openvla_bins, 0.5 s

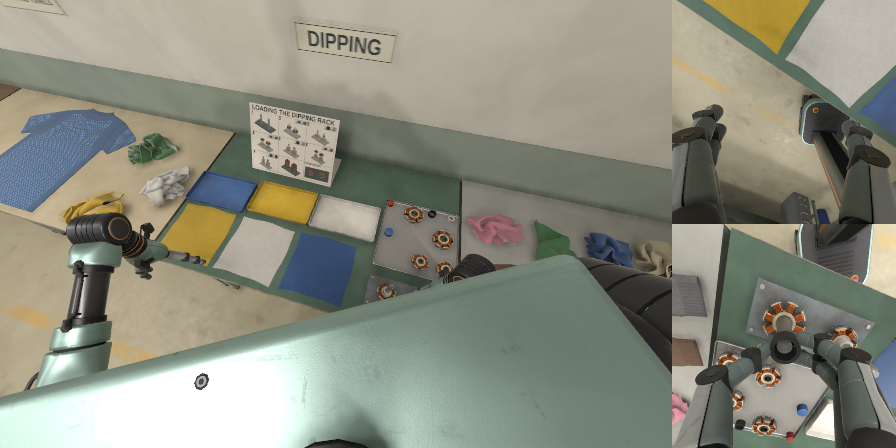R 304 226 705, 0 48 88, -99 10 -5, 25, tips 0 -21 145, 12 21 146, -12 20 146. L -478 127 662, 0 49 87, 97 -20 11, 126, tips 0 75 145, 12 -74 147, -12 -74 147. Base. Camera 874, 0 -48 -88

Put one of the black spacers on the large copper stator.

128 133 136 128 128 128 21 128 128 128 128 128 128 128 128 128 128 128 128 128 128 128 255 128 128 128 128 128 128 128 128 128 128 128 128
